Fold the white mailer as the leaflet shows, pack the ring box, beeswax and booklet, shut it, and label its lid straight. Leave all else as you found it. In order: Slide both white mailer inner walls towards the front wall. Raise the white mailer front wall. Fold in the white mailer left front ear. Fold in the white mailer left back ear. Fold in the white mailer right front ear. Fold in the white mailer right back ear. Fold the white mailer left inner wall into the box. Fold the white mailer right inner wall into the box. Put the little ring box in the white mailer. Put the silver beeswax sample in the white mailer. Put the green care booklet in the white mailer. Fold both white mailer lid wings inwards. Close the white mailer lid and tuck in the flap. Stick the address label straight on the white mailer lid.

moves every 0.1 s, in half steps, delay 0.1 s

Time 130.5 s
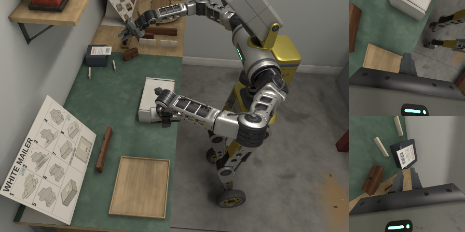C550 R430729583420560496440420497020e543689606 L496719422497597526599500512000e559656372

hold
hold
R486532496500498504505
R471562491499498510508e480524480
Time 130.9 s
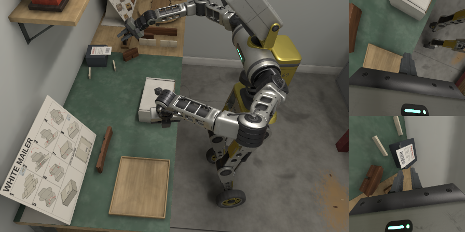C550 R429730584419558496442419497020e543690605 L496719422497597526599500512000e559656372

R461574489498498514500
R459564491500500516500
R457550493501500512500
R450534494499500510500
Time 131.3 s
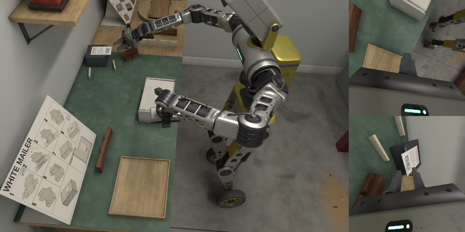C550 R422743582414551494449414497028e537697599 L496719422497597526599500512000e559656372

R450520496
R460510497500500502486
R476496501
R492490501500500500486
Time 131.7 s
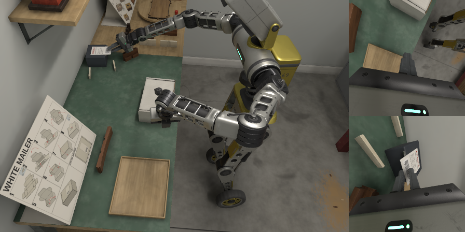C550 R411748581412547494453412497014e528698590 L496719422497597526599500512000e559656372

R500490500
R504500500
R502496500
R502494500
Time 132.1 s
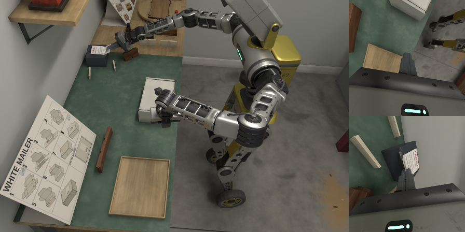C550 R411746582412547494453412497000e527697589 L496719422497597526599500512000e559656372

R506480501
R514462502
R530446502
R540438503
